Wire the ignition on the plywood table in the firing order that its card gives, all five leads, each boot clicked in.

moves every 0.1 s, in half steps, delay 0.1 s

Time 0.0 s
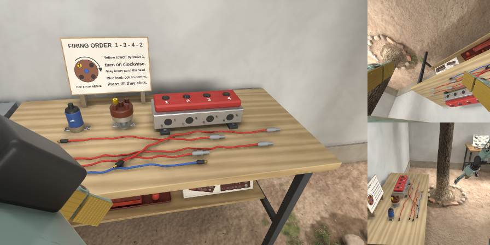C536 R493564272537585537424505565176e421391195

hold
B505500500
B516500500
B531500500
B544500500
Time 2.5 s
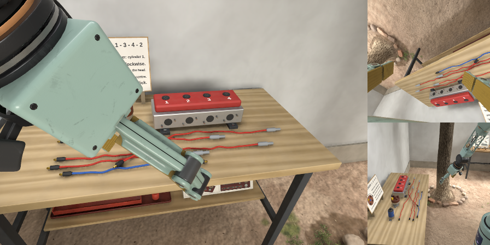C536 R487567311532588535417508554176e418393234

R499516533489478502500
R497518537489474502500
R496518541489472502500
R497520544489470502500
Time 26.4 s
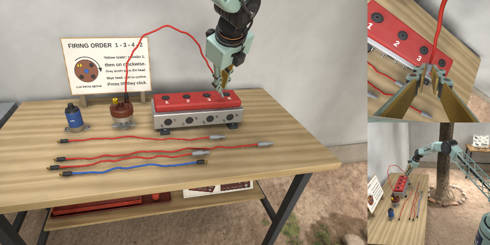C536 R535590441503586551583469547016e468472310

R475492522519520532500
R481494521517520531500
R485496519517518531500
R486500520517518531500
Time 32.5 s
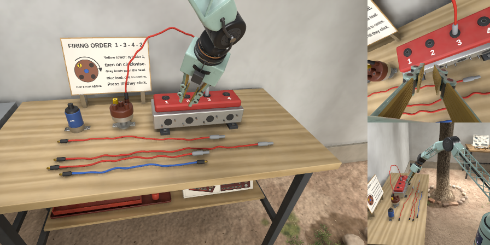C536 R499601423477588541588537471029e463462307

R416520445469518525503
R415522444469518525500
R409520442469518525500
R406520443468518522500
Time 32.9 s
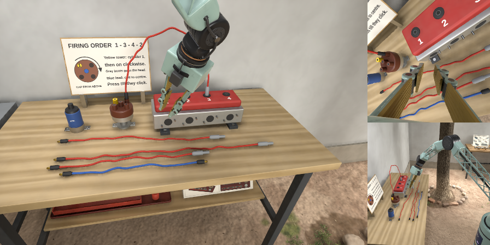C536 R483605412468590530578543453030e457458308

R406522443467518523500
R404522442467518523500
R403524441467518523503
R400522441466518521500
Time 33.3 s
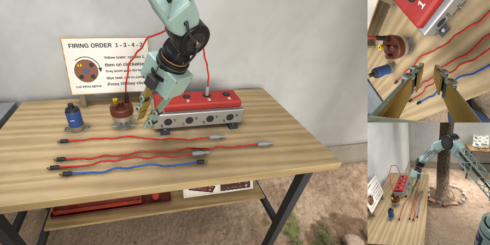C536 R463609400458589516563541434030e452456310

R403522441466518521500
R401520439466518521500
R403520441466520521500
R403520443466520521500
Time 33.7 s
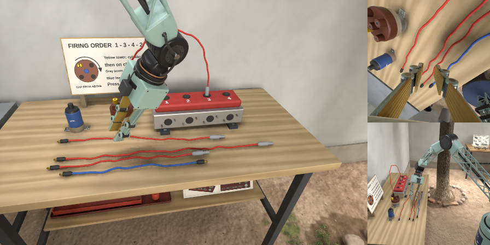C536 R442613388449586504546532417033e447455313

R405520444468520519500
R409520445468520519500
R414518446468520519500
R422518451469520517500
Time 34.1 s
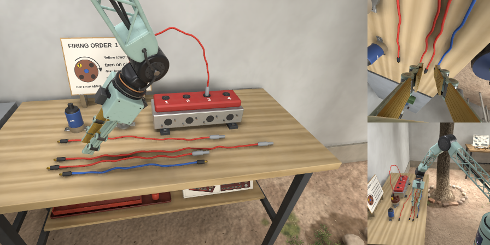C536 R421618375437578494527515405033e443457316

R430518457470520516500
R447516464474516514500
R464516475479512510500
R480510486488506507500
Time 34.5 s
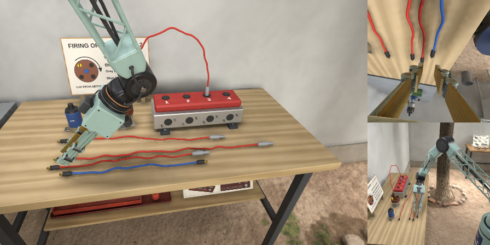C536 R411621369432572490516502401033e442460319

R493506495495502504500
R500502500
hold
R500504500
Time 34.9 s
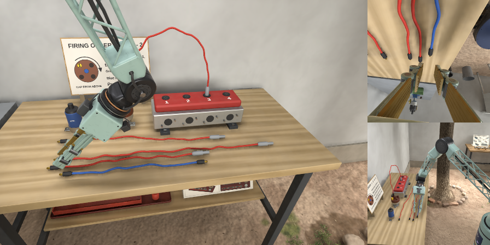C536 R410621368430571489515500401033e442462320

R500520500
R500538500
R498550499
R500550500
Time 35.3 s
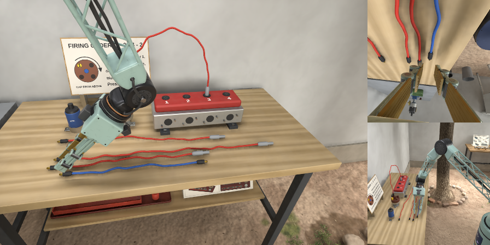C536 R410629368430571489515499401033e443467322

R500542500
R500532500
R501518498
hold
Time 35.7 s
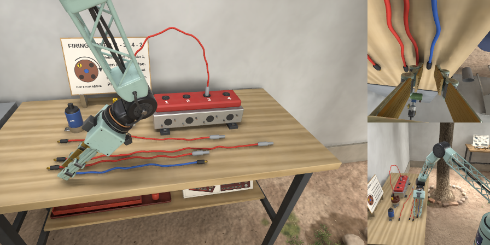C536 R410635368430571489515500401033e445473325

hold
R499498502500500500467
hold
R500500500
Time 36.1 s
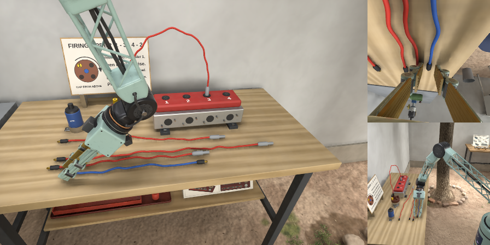C536 R411635368430571489515500401024e445473325

hold
hold
hold
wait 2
R500478500
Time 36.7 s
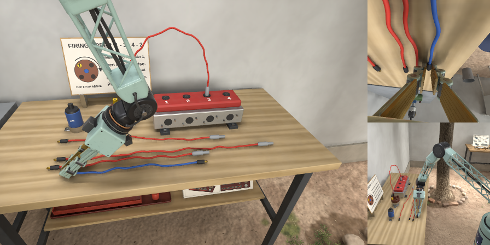C536 R411635368430570489515500401014e445473325

R499458502501500498500
R498452506505498486500
R497462512507496476500
R495468518508494467500
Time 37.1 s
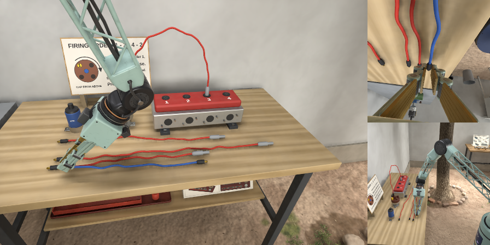C536 R410627369436576491516502401014e439461321

R495474521510494461500
R493474524511492459500
R492474526511492459500
R491472528511490459500
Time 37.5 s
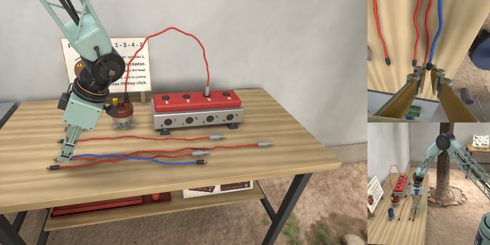C536 R409621374458591495521505402014e423447316

R488474528511488459500
R486474531511488459500
R486474531510486461500
R482474534510486461500
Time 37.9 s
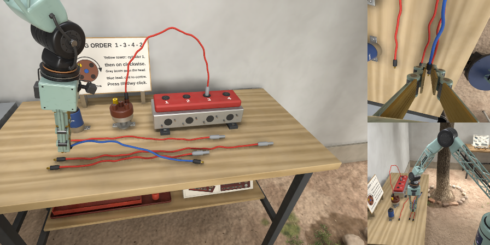C536 R406615381487599501533505406014e407437312

R481474535512484462500
R478476536513484463500
R478476536513482463500
R476478539514482466500
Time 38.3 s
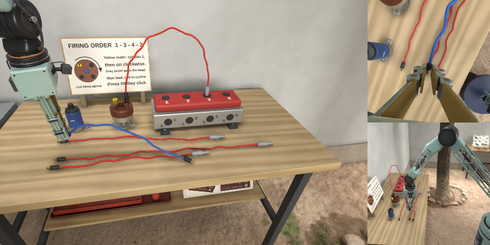C536 R402610387507599508543504410014e391432310

R473476542514480466500
R471474546515480467500
R471474550517478468500
R470474555517478468500
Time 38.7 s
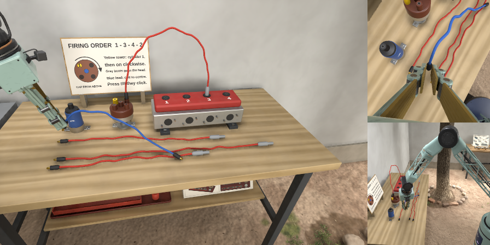C536 R396605398528594521558501419014e377431309

R468474561518476471500
R468472565521474473500
R470474565523474474500
R472476563524474475500
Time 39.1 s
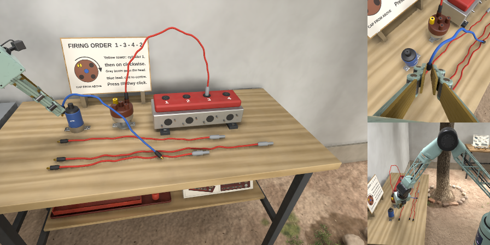C536 R390600409538585536570499429014e367433310

R477480559525474478500
R483486554522476481500
R488494553521478487500
R497506547516484491500
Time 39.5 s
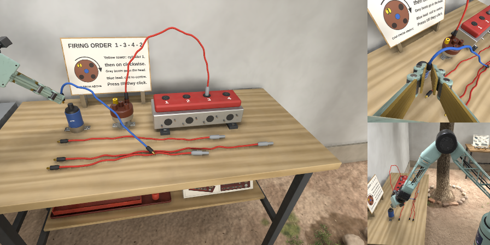C536 R386597422540573555581499442014e363435312

R508520537
R512522525
hold
hold
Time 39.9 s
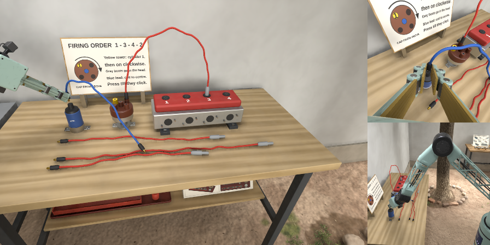C536 R388601426540571558583499444014e364440316

hold
R502502501
hold
R500500500501500498500
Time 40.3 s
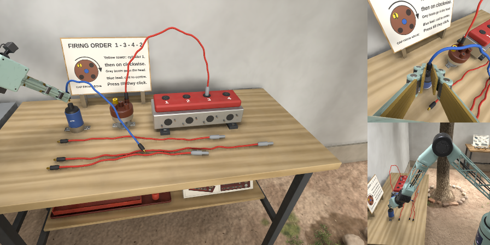C536 R388600426540571558583499444014e364440316

hold
hold
hold
R499508502
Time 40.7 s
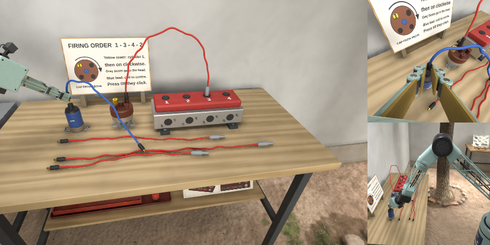C536 R388600426540570558583499444014e363440316

R499516502499500497500
R499522502
R500522500
R501522498
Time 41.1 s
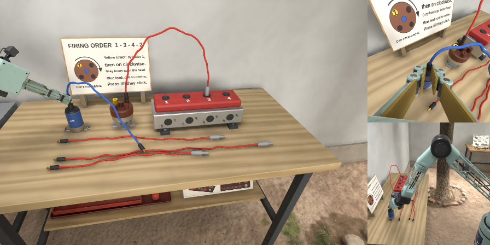C536 R388604426541570558583498444014e362443318

R500524500
R500528500
R500530500
R502526501
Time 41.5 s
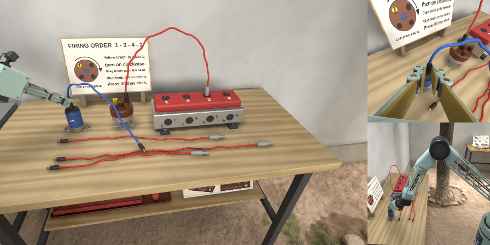C536 R388606426542568560583499444014e361445320

hold
R502510501
R502500501
R502498501
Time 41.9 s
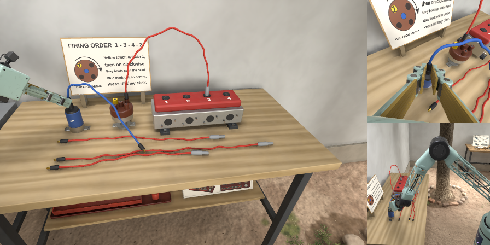C536 R388606426541570558583498444014e362445319

hold
hold
R500498500
R500496500
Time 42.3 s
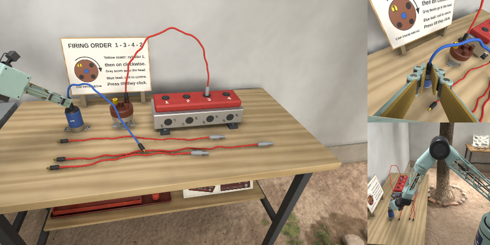C536 R388606426541570558583498444014e362444319

hold
hold
hold
hold
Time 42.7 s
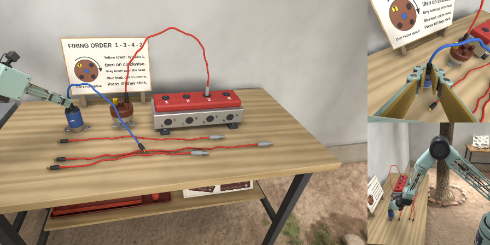C536 R388606426541570558583498444014e363444319

hold
R500498500506498499510
hold
hold
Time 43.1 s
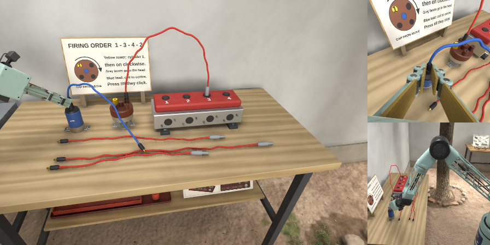C536 R388606426541570559583499444019e363444319

hold
hold
hold
hold
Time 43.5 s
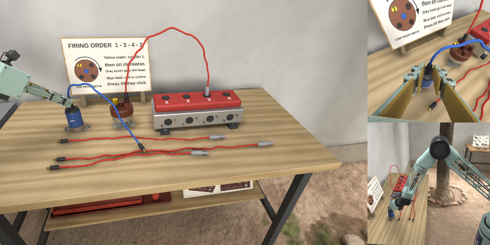C536 R388606426541570558583498444024e362444319

hold
R501500498
hold
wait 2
R488480482
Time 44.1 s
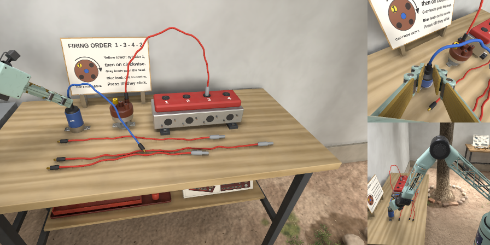C536 R388606426541570558583498444024e362444319

R479462466498498499500
R482456459488496492500
R499476463479494485500
R513488467471490482500
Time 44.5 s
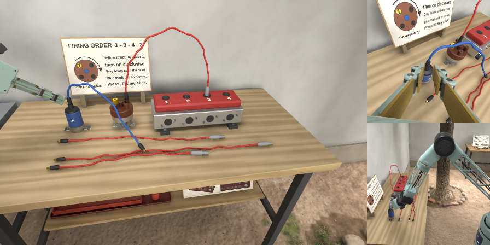C536 R385599418543572555584490447024e360437312

R523494467466488482500
R534498468465488483500
R545504466464486485503
R561506464465484488500
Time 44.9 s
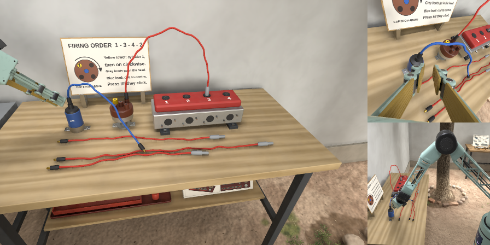C536 R392598411547578542587469461024e363434311

R571510464465482491505
R581514463466480493500
R588518463466478496500
R596522466467478499500
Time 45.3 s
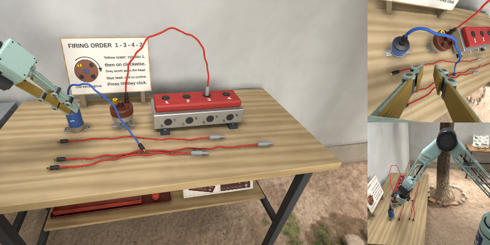C536 R408601404546584530589457484029e374433311

R602522468469476503504
R604524472471474504500
R602524475474472506500
R594526479478472507500
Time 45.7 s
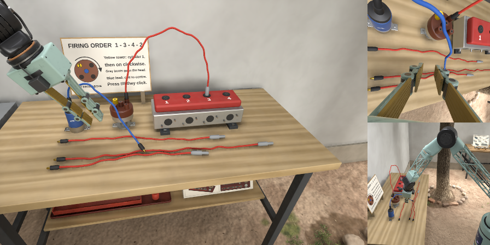C536 R429606398539590519591459510033e391434312

R591524480480472508500
R582522483483472508500
R577522487486472510500
R570520490489472509500
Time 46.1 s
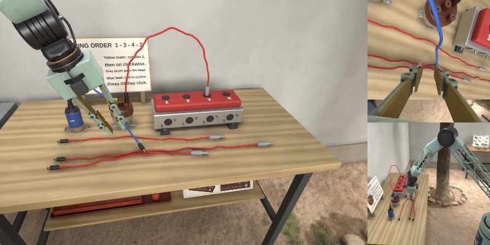C536 R449611394528595514588469536033e407437312

R566520489489472509500
R558520493492472509500
R553520493493470510500
R549518495495468511500
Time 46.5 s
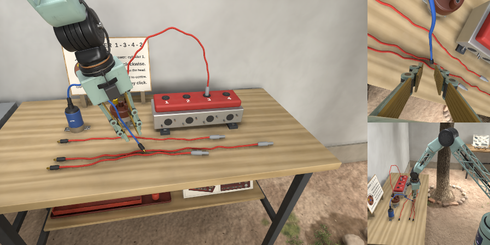C536 R460615393520597512581477554033e420441312

R544516496495468511500
R538518497495466511500
R531518497497466512500
R524516500499470512500
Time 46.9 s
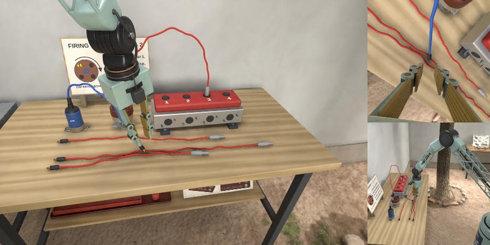C536 R468619392508599512567486573033e431445311

R516514501502478508500
R506510502502488504500
hold
hold
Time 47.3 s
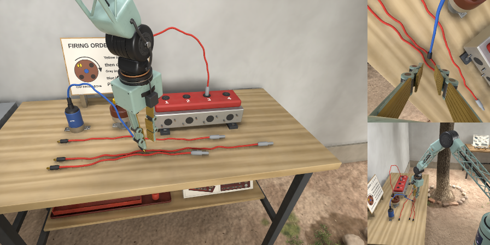C536 R470621392503599513560488579033e436447311

R500498500500500500500
hold
hold
R492516509499500497500
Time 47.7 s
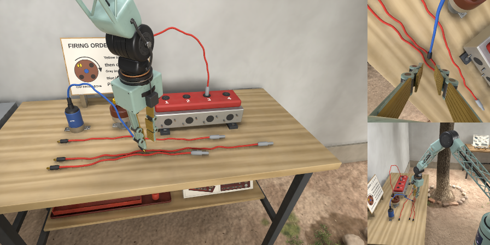C536 R470621392503599513560488579033e436447311

R483532518498498496500
R477544523496498495500
R478544521
R481538516
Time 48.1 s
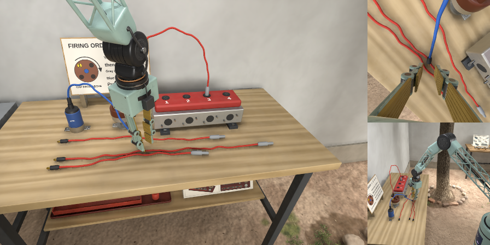C536 R466628396505599511558488580033e433453318

R488528511
R492514504
R496504502
hold
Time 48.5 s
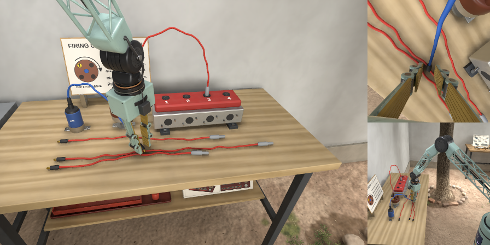C536 R464632398506599511558488580033e432456320

R500500500500500500467
hold
hold
hold
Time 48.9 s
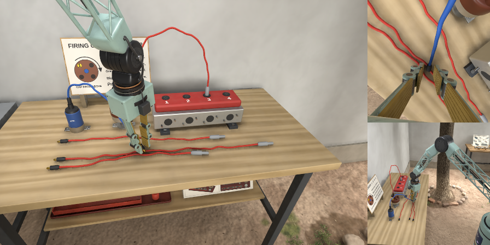C536 R464632398506599511558488580015e432456320

hold
hold
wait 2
R500478500
R499456502501502498500
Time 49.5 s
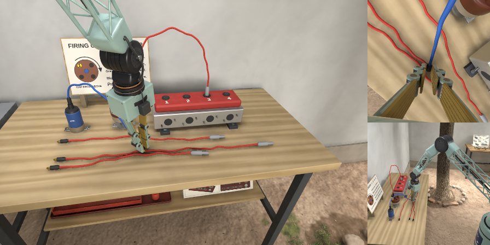C536 R464631398506599511558488580014e432455319

R497452505503512495500
R495468511503524492500
R494480515505530489500
R493480517507534486500
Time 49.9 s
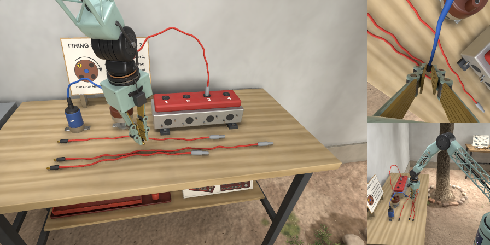C536 R464623400512598513569483570014e427450317

R491482516509534484500
R490482518509532487500
R489482519512532486500
R488480521512530486500
